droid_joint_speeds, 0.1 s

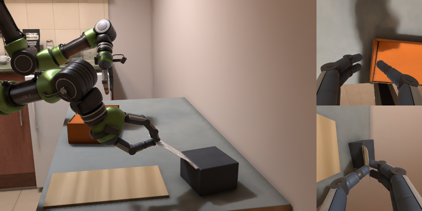R joints 35 13 93 17 -88 -44, 630 -450 141, 89 17 -42, 42 8 91, 0, tips 0 -7 144, 12 7 146, -12 6 146. L joints -2 15 102 43 -113 100, 535 134 141, 4 0 -100, -17 -99 -1, 30, tips 0 24 145, 12 -23 146, -12 -23 147. Torso joints 658. Base. Camera 523 -1218 444, 15 95 -27, 99 -16 0

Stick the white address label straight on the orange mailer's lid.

[-0.40, -0.42, 0.72, -0.22, -0.23, 0.57, 1.00, 0.000, 0.000, 0.000, 0.000, 0.000, 0.000, 0.000, 0.000, 0.000, -0.01, 0.00, 0.00, 0.00, 0.00, 0.00, 0.76, 0.000, 0.000, 0.000, 0.000, 0.000, 0.000, 0.000, 0.000, 0.000, 0.000, 0.000, 0.000, 0.00]
